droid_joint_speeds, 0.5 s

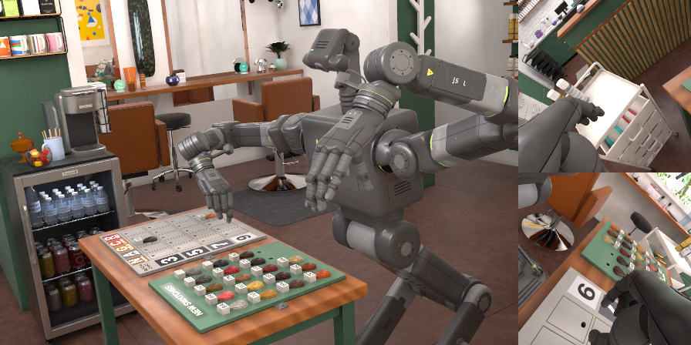R joints 68 78 -59 126 116 -67 -48, 327 -217 914, 0 6 -100, 0 100 6, 20, tips 15 22 125, 15 72 126, 6 44 74, -10 40 66, -21 39 59. L joints 3 111 30 98 105 -76 19, 439 432 1149, 0 0 -100, -100 0 0, 96, tips 15 12 123, 21 -106 124, 4 -106 125, -13 -107 122, -28 -104 102. Torso joints 226. Base. Camera 1007 1127 1430, -50 -83 -26, -84 53 -8

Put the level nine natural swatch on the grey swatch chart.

[0.29, -0.91, -0.26, 0.10, -0.72, 0.00, 1.10, 0.79, 0.000, 0.000, 0.000, 0.000, 0.000, 0.000, 0.000, 0.000, 0.000, 0.000, 0.000, 0.000, 0.000, 0.000, 0.000, 0.00, 0.00, 0.00, 0.00, 0.00, 0.00, 0.00, 0.00, 0.000, 0.000, 0.000, 0.000, 0.000, 0.000, 0.000, 0.000, 0.000, 0.000, 0.000, 0.000, 0.000, 0.000, 0.000, -0.001, 0.000, 0.000, 0.000]
